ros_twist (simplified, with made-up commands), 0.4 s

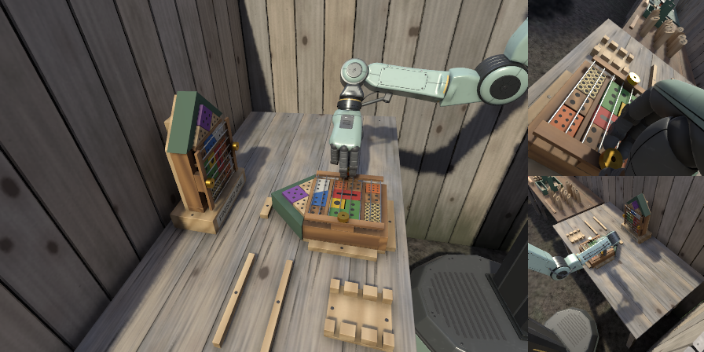R 586 22 113, -1 -1 -100, 24 97 -1, 19, tips 19 36 148, 30 74 149, 8 75 149, -13 48 75. Base. Camera 698 751 637, 15 -79 -59, -99 -11 -10

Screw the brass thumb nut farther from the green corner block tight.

twist: {linear: {x: 0.000, y: 0.000, z: 0.000}, angular: {x: -0.01, y: -0.01, z: -1.52}}
gripper: {position: 0.004}
thumb: {thumb_x: 0.000, thumb_y: 0.000, thumb_z: 0.000}
index: {index_x: 0.000, index_y: 0.000, index_z: 0.000}
middle: {middle_x: 0.000, middle_y: 0.000, middle_z: 0.000}
ring: {ring_x: 0.000, ring_y: 0.003, ring_z: -0.008}
cmd_vel: {linear: {x: 0.000, y: 0.000}, angular: {z: 0.000}}
